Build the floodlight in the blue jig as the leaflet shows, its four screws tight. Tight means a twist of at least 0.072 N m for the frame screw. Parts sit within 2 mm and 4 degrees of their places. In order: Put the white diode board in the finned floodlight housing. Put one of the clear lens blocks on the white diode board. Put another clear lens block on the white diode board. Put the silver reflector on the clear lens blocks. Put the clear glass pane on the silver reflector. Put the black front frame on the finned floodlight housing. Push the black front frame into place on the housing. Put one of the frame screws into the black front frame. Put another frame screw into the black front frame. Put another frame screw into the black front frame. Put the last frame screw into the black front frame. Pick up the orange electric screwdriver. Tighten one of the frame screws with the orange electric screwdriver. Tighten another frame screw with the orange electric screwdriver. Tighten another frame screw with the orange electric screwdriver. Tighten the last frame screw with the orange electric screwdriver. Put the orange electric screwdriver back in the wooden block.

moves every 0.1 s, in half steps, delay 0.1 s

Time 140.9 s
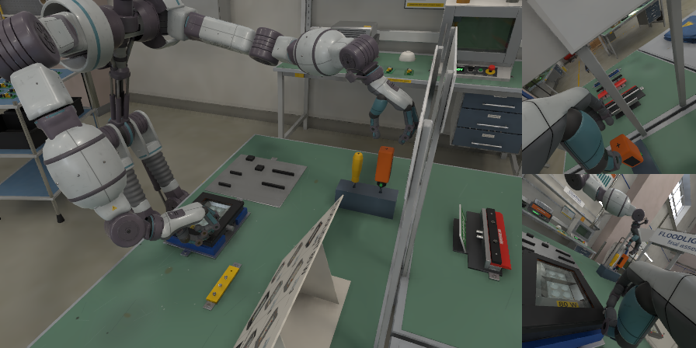C531 R456673455545586524576449539000t524547633i528567636m509554583e371540452 L589621501500600500409500541052t521478653i533406655m509406654e501578608

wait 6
R500502500
hold
hold
R502502501
hold
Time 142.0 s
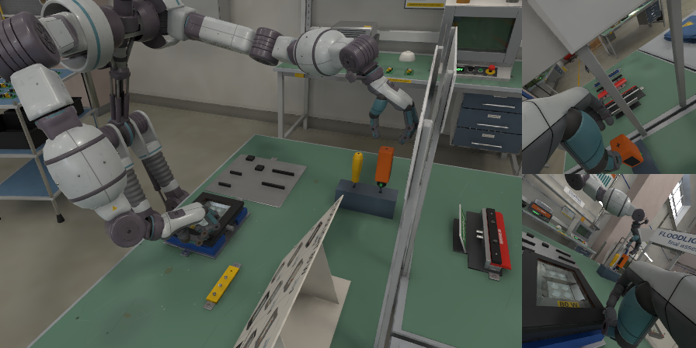C531 R456673455545586524576449539000t524547633i528567636m509554583e371540452 L589621501500600500409500541052t521478653i533406655m509406654e501578608

R500500500
Rm500501499
hold
hold
hold
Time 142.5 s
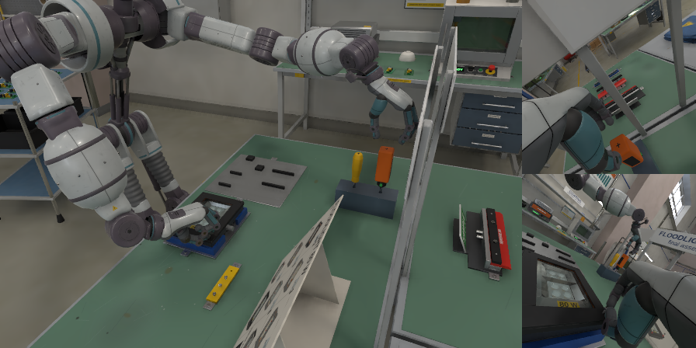C531 R456673455545586524576449539000t524547633i528567636m509555582e371540452 L589621501500600500409500541052t521478653i533406655m509406654e501578608

hold
R500498500
R501498498
R502498496
R502500496
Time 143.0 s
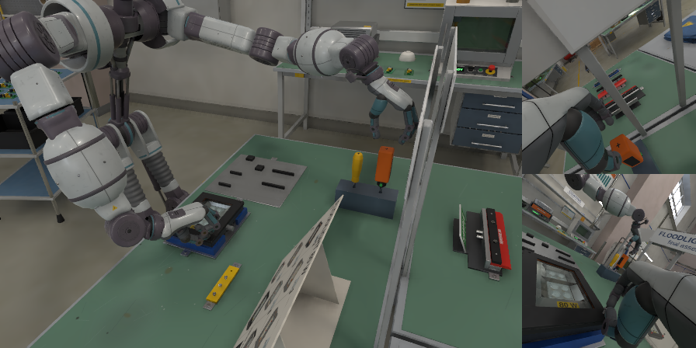C531 R456673455545586524576449539000t524547633i528567636m509555582e371540452 L589621501500600500409500541052t521478653i533406655m509406654e501578608

R502500496
hold
hold
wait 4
R500502500
hold
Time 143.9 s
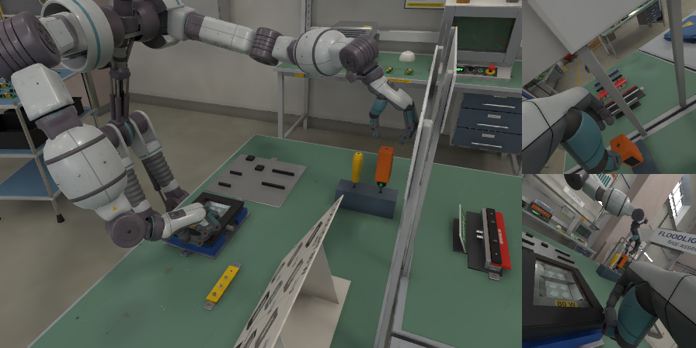C531 R457673454545586524576449539000t524547633i528567636m509555582e371540452 L589621501500600500409500541052t521478653i533406655m509406654e501578608

R500502500
hold
R500502500
hold
R500500500
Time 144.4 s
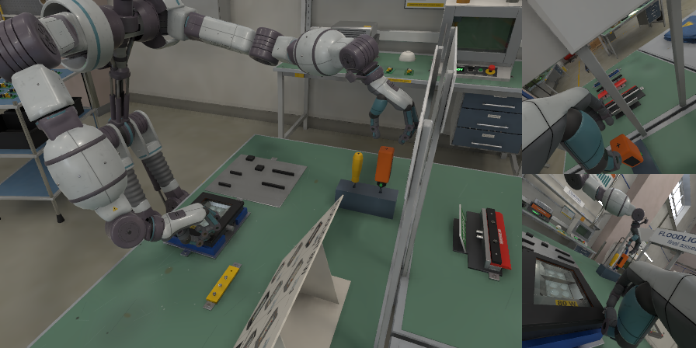C531 R457673454545586524576448539000t525547633i528567636m509555582e371541452 L589621502500600500409500541052t521478653i533406655m509406654e501578608

hold
hold
hold
hold
hold
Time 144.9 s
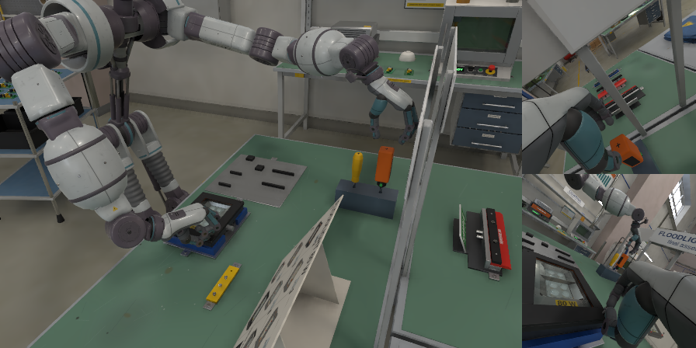C531 R457673454545586524576449539000t525547633i528567636m509555582e371541452 L589621501500600500409500541052t521478653i533406655m509406654e501578608

R499498502
R497498501
R495498502
R495500502
hold
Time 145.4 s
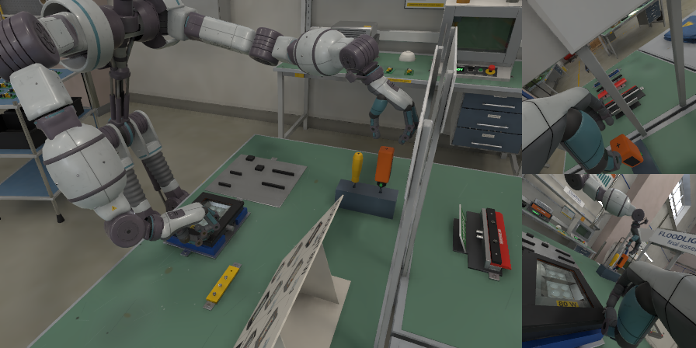C531 R456673455545586524576449539000t525547633i528567636m509555582e371540452 L589621501500600500409500541052t521478653i533406655m509406654e501578608

hold
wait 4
R499502502
hold
R500502500
hold
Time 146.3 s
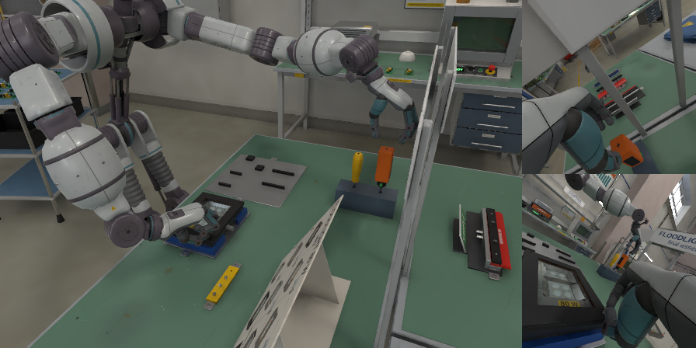C531 R456673455545586524576449539000t525547633i528567636m509555582e371540452 L589621501500600500409500541052t521478653i533406655m509406654e501578608

R500502500
hold
R500500500
Ri500496498m500500498
hold
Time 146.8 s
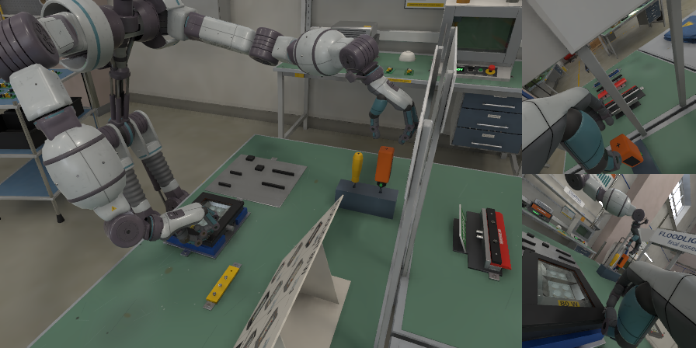C531 R456673455545586524576449539000t525547633i528567636m509555582e371541452 L589621502500600500409500541052t521478653i533406655m509406654e501578608

hold
hold
hold
R500498500
R502498501
R505498502
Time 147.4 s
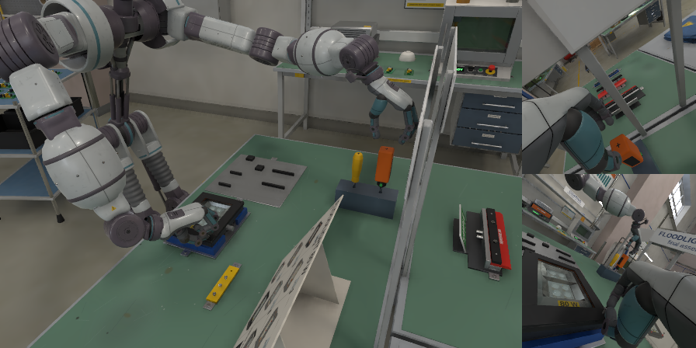C531 R456673455545586524576449539000t525547633i528567636m509555580e371540452 L589621501500600500409500541052t521478653i533406655m509406654e501578608

R507500503
hold
hold
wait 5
R500502500
hold
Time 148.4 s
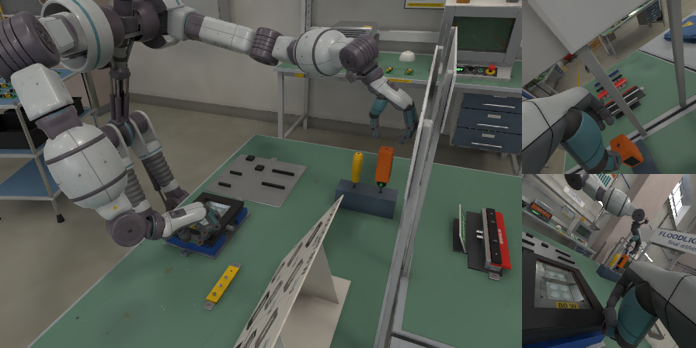C531 R457673455545586524576449539000t525547633i528567636m509555580e371540452 L589621501500600500409500541052t521478653i533406655m509406654e501578608

hold
hold
R500502500
hold
R500500500
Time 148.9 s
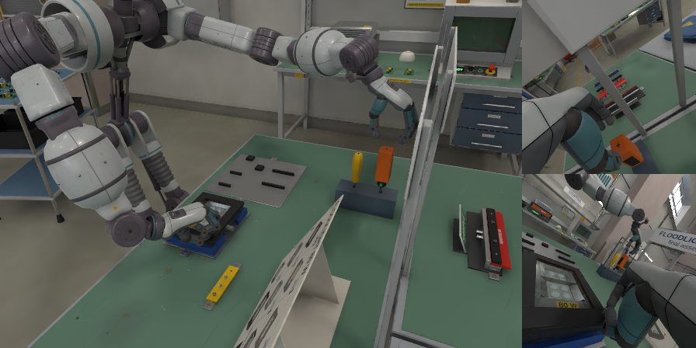C531 R457673455545586524576448539000t525547633i528567636m509555580e371541452 L589621501500600500409500541052t521478653i533406655m509406654e501578608

Rt500503498
hold
hold
hold
hold
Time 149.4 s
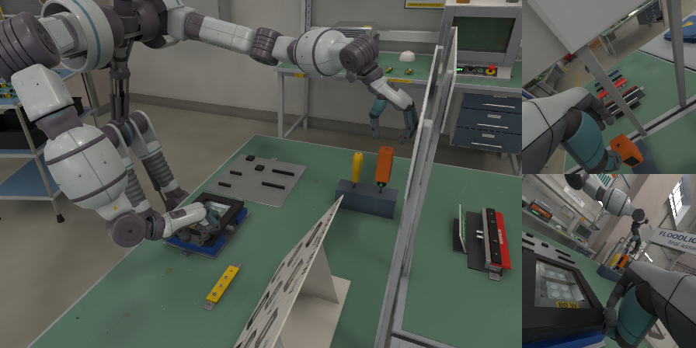C531 R457673455545586524576449539000t524547633i528567636m509555580e371541452 L589621501500600500409500541052t521478653i533406655m509406654e501578608

R498498499
R497498497
R495498496m500500499
R494500495
R495500496t500504498i501496497
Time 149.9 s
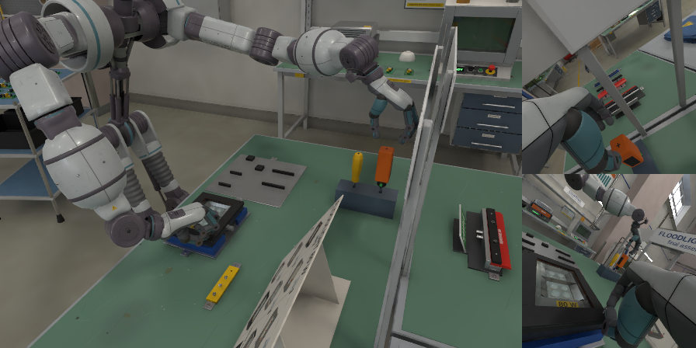C531 R456673455545586524576449539000t524547633i528567636m509555580e371540452 L589621501500600500409500541052t521478653i533406655m509406654e501578608

hold
hold
hold
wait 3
R500502500
hold
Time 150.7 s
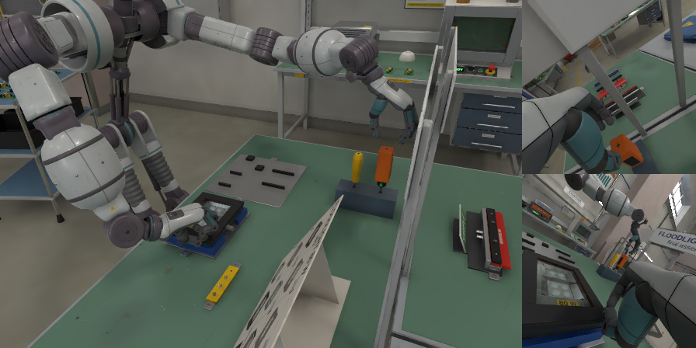C531 R456673454545586524576449539000t524547633i528567635m509555580e370540452 L589621501500600500409500541052t521478653i533406655m509406654e501578608

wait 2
R500502500
hold
R500502500
R500500500
hold
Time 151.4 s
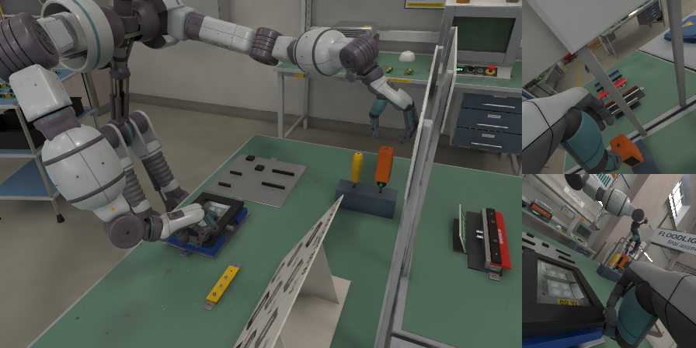C531 R456673454545586524576449539000t524547633i528567635m509555580e370541452 L589621502500600500409500541052t521478653i533406655m509406654e501578608

hold
hold
hold
hold
R500498500
R500496500
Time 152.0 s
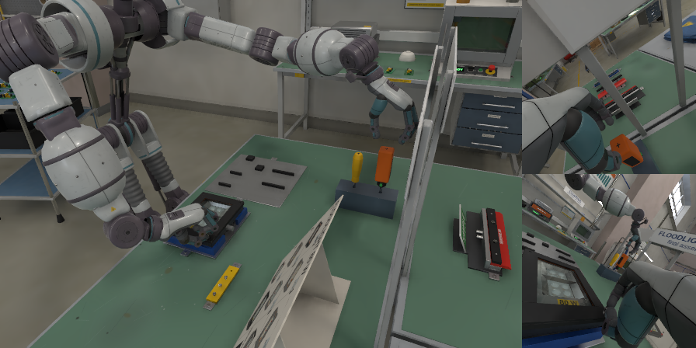C531 R456673454545586524576449539000t524547633i528567635m509555580e370541452 L589621501500600500409500541052t521478653i533406655m509406654e501578608

R500494500
R500494500
R500494500
R500494500
hold
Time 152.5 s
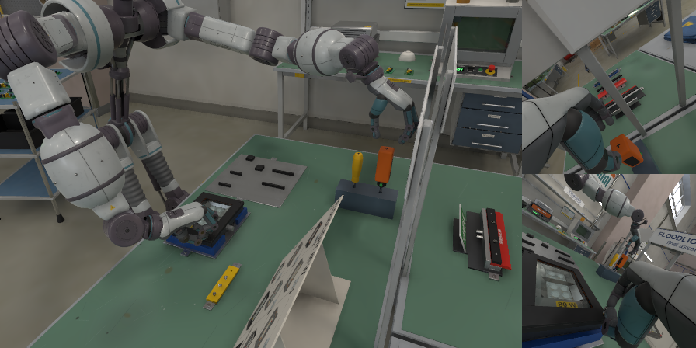C531 R456672454545586524576449539000t524547633i528567635m509555580e370540452 L589621501500600500409500541052t521478653i533406655m509406654e501578608

hold
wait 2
R503502499
R503504499
R503504499
hold
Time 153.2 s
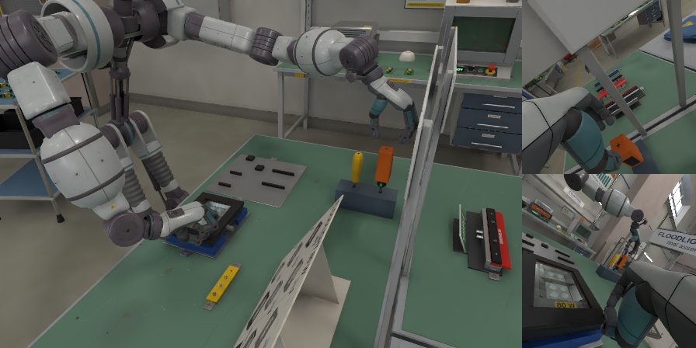C531 R456672454545586524576449539000t524547633i528567635m509555580e370540452 L589621502500600500409500541052t521478653i533406655m509406654e501578608

R501502498
hold
R500502500
hold
hold
hold
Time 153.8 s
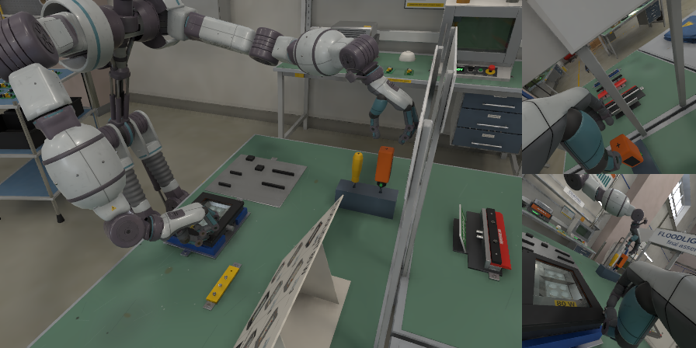C531 R456672454545586524576449539000t524547633i528567635m509555580e370540452 L589621501500600500409500541052t521478653i533406655m509406654e501578608

hold
hold
R500502500
hold
R500502500
R500502500
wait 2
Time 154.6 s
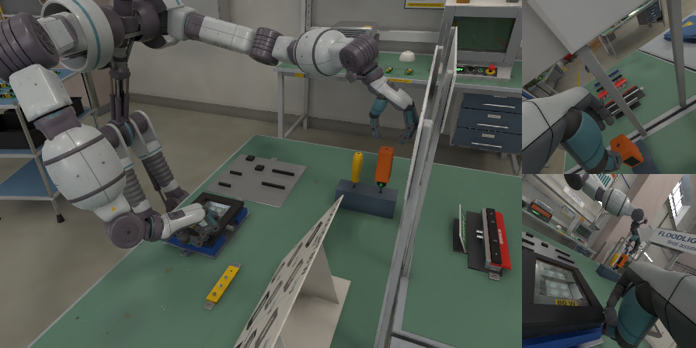C531 R456673454545586524576449539000t524547633i528567635m509555580e371541452 L589621501500600500409500541052t521478653i533406655m509406654e501578608

hold
R500502500
hold
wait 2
R500502500
hold
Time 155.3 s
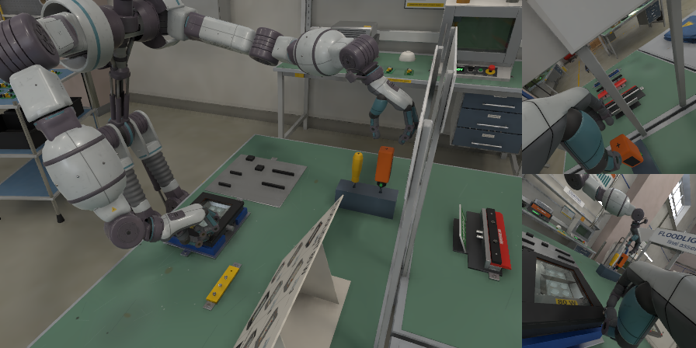C531 R456673454545586524576449539000t524547633i528567635m509555580e371541452 L589621501500600500409500541052t521478653i533406655m509406654e501578608

R500500500
hold
hold
hold
hold
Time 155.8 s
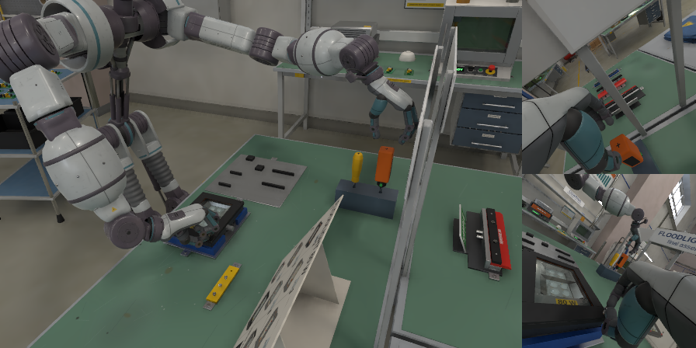C531 R456673454545586524576449539000t524547633i528567635m509555580e371541452 L589621501500600500409500541052t521478653i533406655m509406654e501578608

hold
R500498500
hold
R503498499
hold
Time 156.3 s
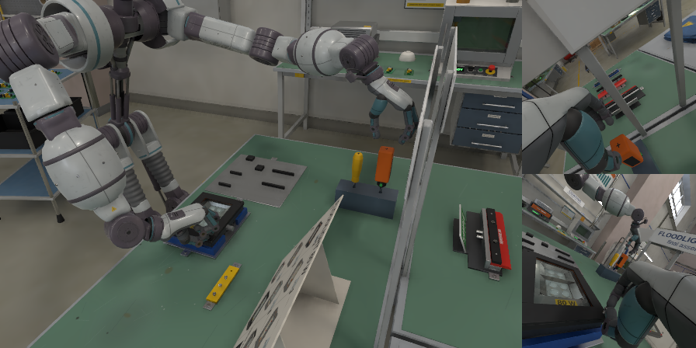C531 R456673454545586524576449539000t524547633i528567635m509555580e370541452 L589621501500600500409500541052t521478653i533406655m509406654e501578608

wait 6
R500502500
hold
hold
hold
R500500500
R500502500
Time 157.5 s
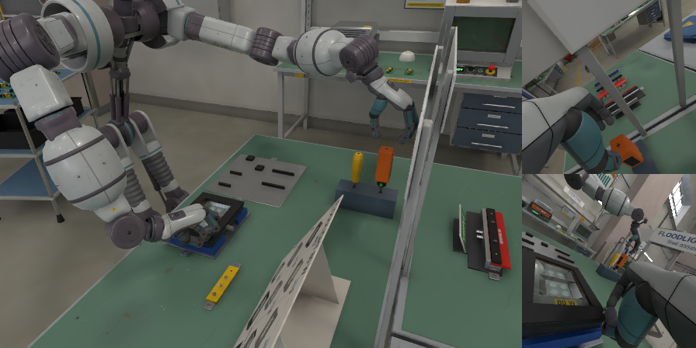C531 R457673454545586524576449539000t524547633i528567635m509555580e371541452 L589621501500600500409500541052t521478653i533406655m509406654e501578608

hold
R500502500
R500500500
hold
hold
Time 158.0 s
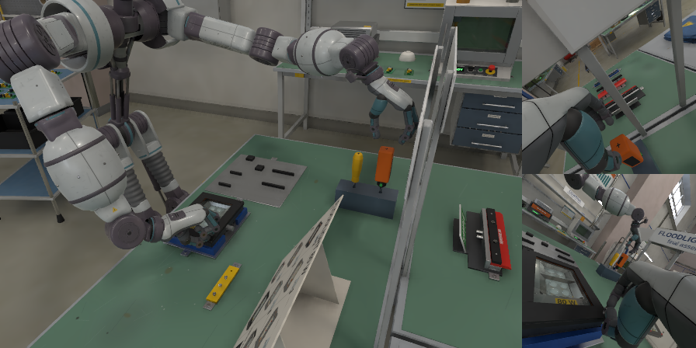C531 R457673454545586524576449539000t524547633i528567635m509555580e371541452 L589621501500600500409500541052t521478653i533406655m509406654e501578608

hold
hold
hold
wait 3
R500502500
R500502500497500501500
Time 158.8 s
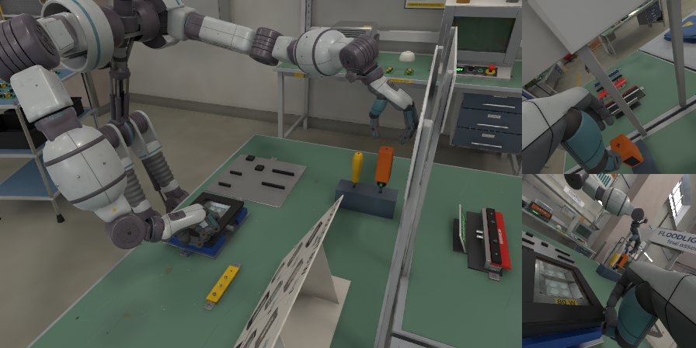C531 R457673454545586524576449539000t524547633i528567635m509555580e371541452 L589621501500600500409500541052t521478653i533406655m509406654e501578608

R500502500497500503500
R500500500498500504500
R500502500498500505500
R500502500498500505500
R500500500500500500500
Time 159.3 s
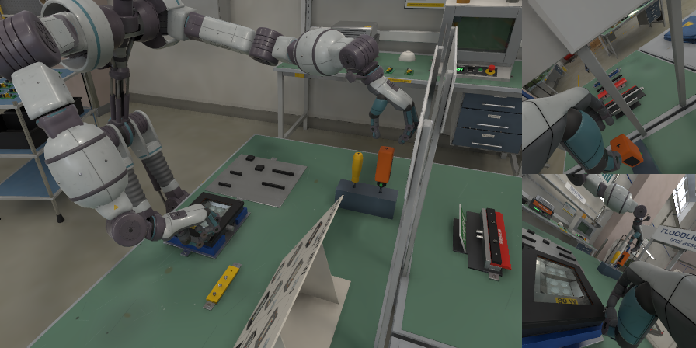C531 R457674454543588522578452541000t524547633i528567635m509555580e372540452 L589621502500600500409500541052t521478653i533406655m509406654e501578608

hold
R500500500500500500500
hold
hold
hold
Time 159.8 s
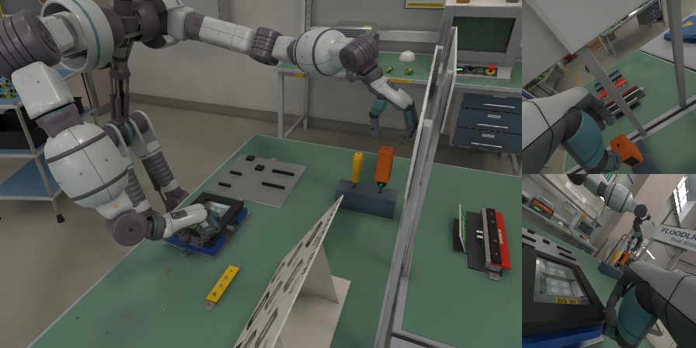C531 R457674454543588522578452540000t524547633i528567635m509555580e372540452 L589621501500600500409500541052t521478653i533406655m509406654e501578608

R498498499
R498496499501500498500
R498498499502500495500
R498500499502500495500
hold
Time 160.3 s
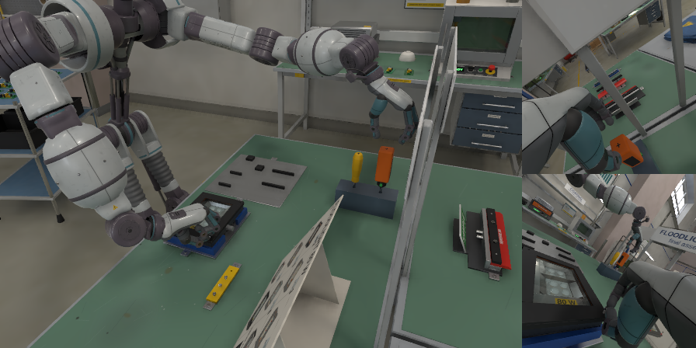C531 R457673454545586523577450540000t524547633i528567635m509555580e371540452 L589621502500600500409500541052t521478653i533406655m509406654e501578608

R498500499
hold
hold
hold
R500502500
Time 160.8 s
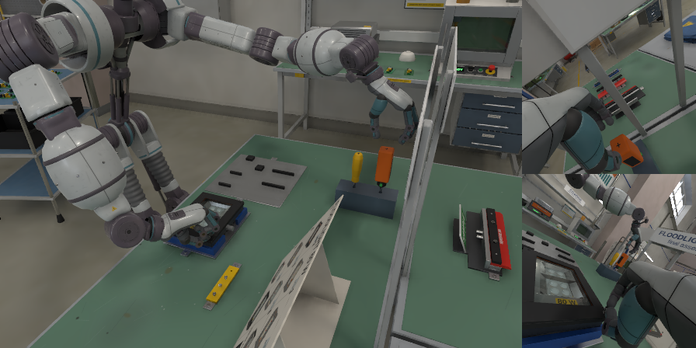C531 R456673454545586523576449540000t524547633i528567635m509555580e370541452 L589621502500600500409500541052t521478653i533406655m509406654e501578608

hold
R500500500
hold
hold
hold
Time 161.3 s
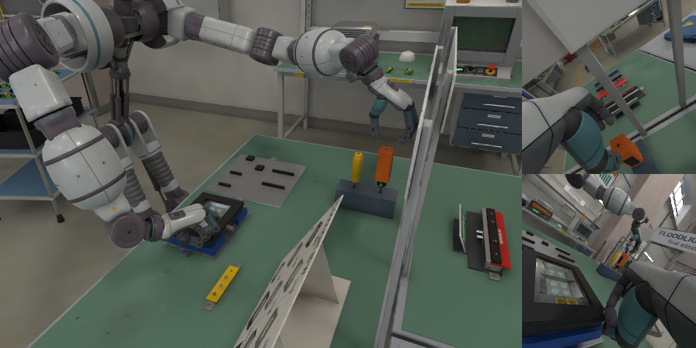C531 R456673454545586523576449540000t524547633i528567635m509555580e370541451 L589621501500600500409500541052t521478653i533406655m509406654e501578608

hold
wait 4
R500502500
hold
hold
R500502500499500502500
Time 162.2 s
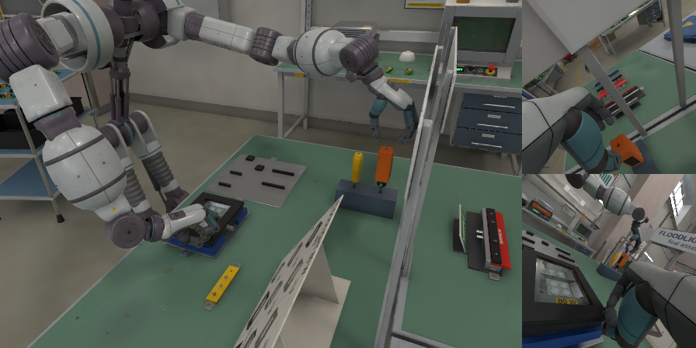C531 R457674454545586523576449540000t524547633i528567635m509555580e370541451 L589621502500600500409500541052t521478653i533406655m509406654e501578608

R500502500498500505500
R500502500498500505500
R500500500500500500500
hold
R498500499500500500500
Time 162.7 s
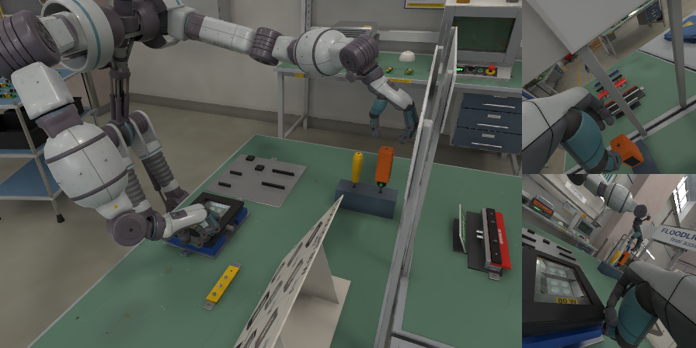C531 R457674454543587522578451540000t524547633i528567635m509555580e371540452 L589621502500600500409500541052t521478653i533406655m509406654e501578608

hold
hold
hold
R500498500
R500496500501500498500
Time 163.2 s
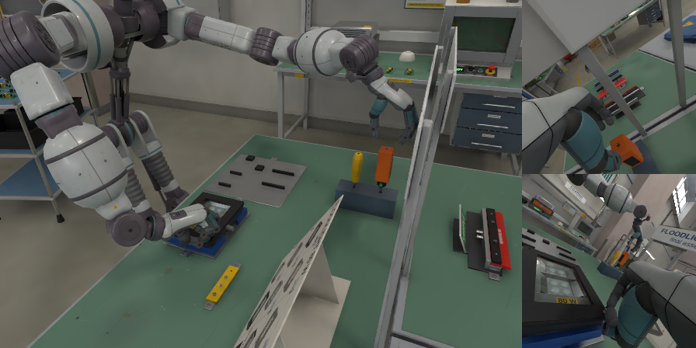C531 R456674454543587522578451540000t524547633i528567635m509555580e371540452 L589621502500600500409500541052t521478653i533406655m509406654e501578608

R502498501502500496500
R501500503502500495500
hold
hold
hold
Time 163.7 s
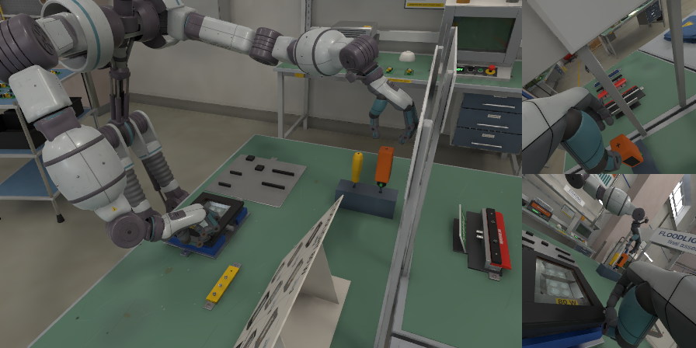C531 R457674454546586523576449540000t524547633i528567635m509555580e370541451 L589621501500600500409500541052t521478653i533406655m509406654e501578608

hold
R500500500499500502500
R500500500498500504500
R500500500498500504500
R500502500498500504500
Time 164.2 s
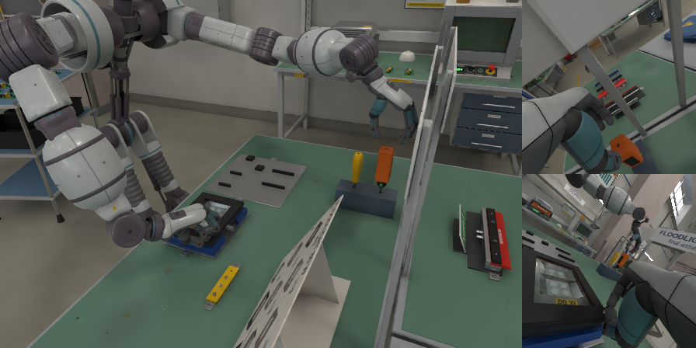C531 R457673454545587523577450540000t524547633i528567635m509555580e370541452 L589621501500600500409500541052t521478653i533406655m509406654e501578608

R500502500498500504500
R502502501498500505500
hold
R502502501498500504500
R500502500498500504500
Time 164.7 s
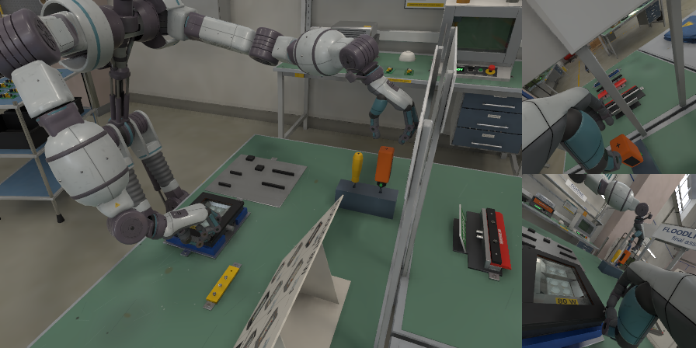C531 R457674454542588521579453541000t524547633i528567635m509555580e372539452 L589621501500600500409500541052t521478653i533406655m509406654e501578608

R500500500500500500500
hold
hold
hold
hold
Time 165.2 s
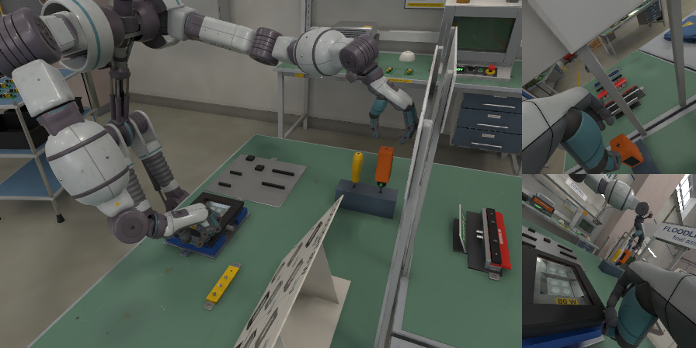C531 R457674454541589521579454541000t524547633i528567635m509555580e372539452 L589621501500600500409500541052t521478653i533406655m509406654e501578608

hold
R498498499501500498500
R497498497502500495500
R497498497503500493500
R497500497503500493500
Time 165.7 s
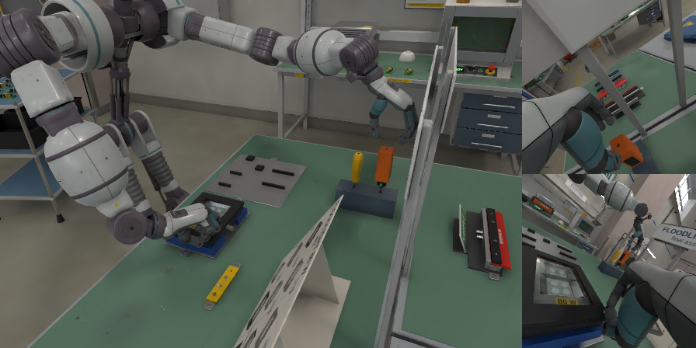C531 R457674454542588522578452540000t524547633i528567635m509555580e371539452 L589621502500600500409500541052t521478653i533406655m509406654e501578608

hold
Rt501504498i500496499m500501499
hold
L500500500
hold
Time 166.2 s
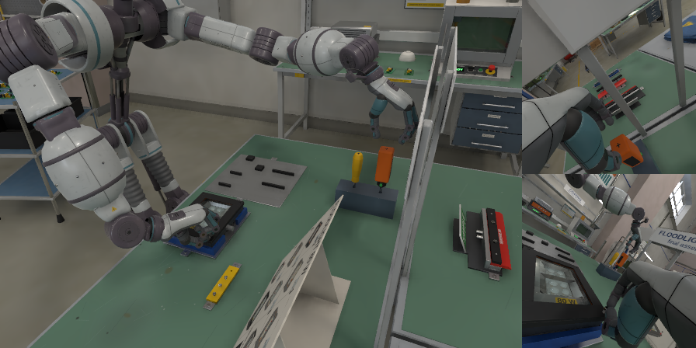C531 R457673453545586523576449540000t524547633i528566635m509556579e370541451 L589621502500600500409500541052t521478653i533406655m509406654e501578608

hold
R500502500498500504500
R500502500498500505500
R500500500501500498500
R498500499501500498500
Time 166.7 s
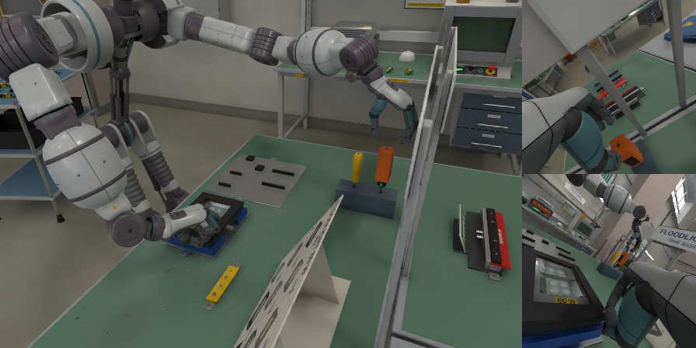C531 R457674453544587522577451540000t524547633i528566635m509556579e370540452 L589621501500600500409500541052t521478653i533406655m509406654e501578608

R498500499
hold
Ri501496498m500499501
hold
hold
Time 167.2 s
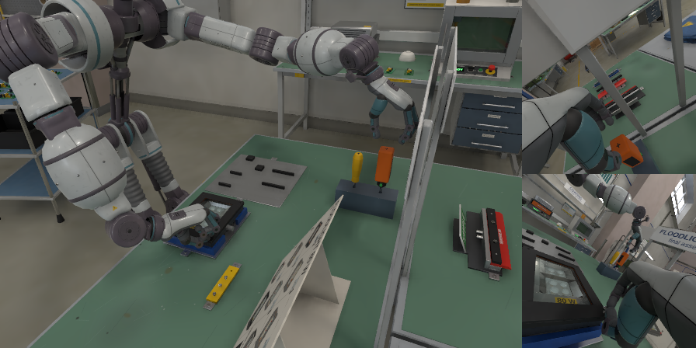C531 R457674453544587522577450540000t524548633i528565635m509556579e370541451 L589621501500600500409500541052t521478653i533406655m509406654e501578608

Ri500498499m500500502
hold
R501500498
hold
R503500499
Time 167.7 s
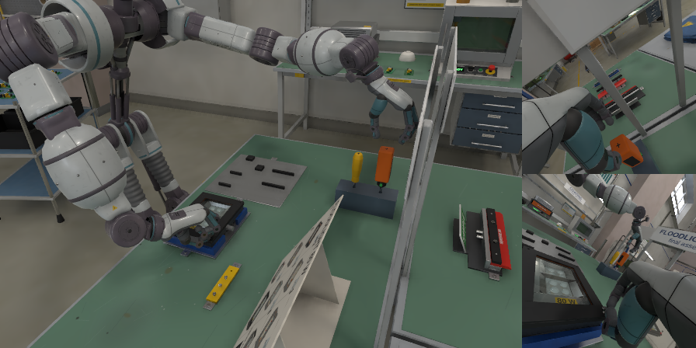C531 R457674453544587522577450540000t524548633i528565635m509555581e370541451 L589621501500600500409500541052t521478653i533406655m509406654e501578608

hold
hold
R499498497t500503499m500500501
R500494496m500499503
R500490496m500499505
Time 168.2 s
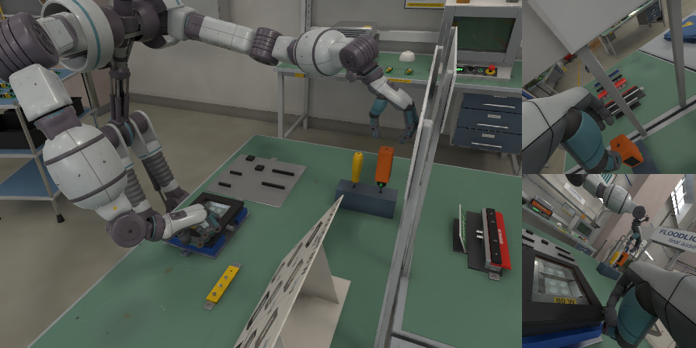C531 R457673453544587522577450540000t524548633i528565635m509555581e370541452 L589621501500600500409500541052t521478653i533406655m509406654e501578608

R501484498m500500503
R501474498t500496501i499505501m500500503
R502466496501502503500t499485504i497519504m500500503
R503472499501508507500t499475503i496526503
R506482501501514512500t500479503i497522502m500500503
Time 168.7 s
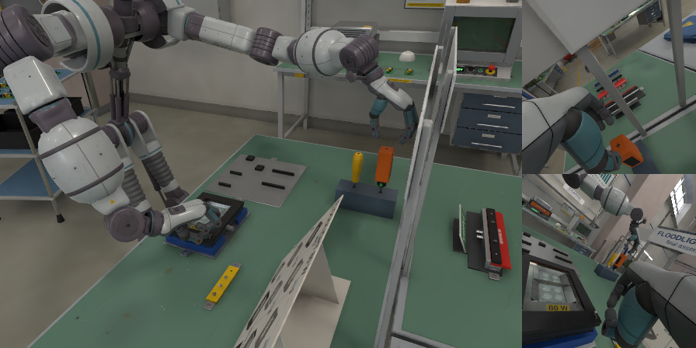C531 R457668452544587522578451539000t524543634i527572637m509554587e368536452 L589621501500600500409500541052t521478653i533406655m509406654e501578608

R510490502500522515500t500487501m500500505
R512492503499528517500t500495500e487464505
R511492505499530517500e485468504
R511490505499530517500
R512490503499532517500
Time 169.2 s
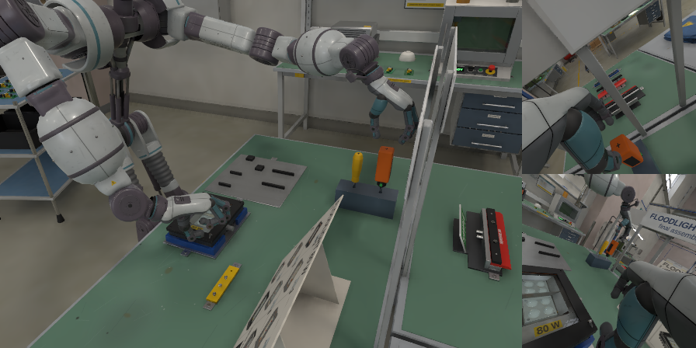C531 R459665452536592514590462522032t523522637i524594638m509554593e366528453 L589621501500600500409500541052t521478653i533406655m509406654e501578608

R512490503497532516500
R509492504496530514500e469492497
R510492507497526512500e517474510
R512496508497526512500e573448528
R515492505495528511500e603432544
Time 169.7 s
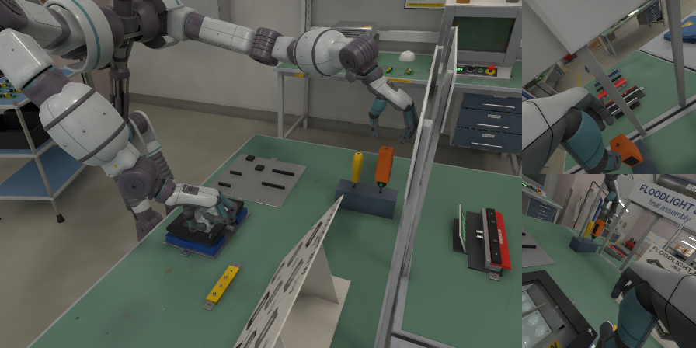C531 R461664453525597504597475496033t523522637i524594638m509554593e360524453 L588622501500600500409500541052t521478653i533406655m509406654e501578608

R509498504495526511500e593448542
R509492500494520508500e570462535
R501500498496512505500e547480523
R502496496497506501500
hold
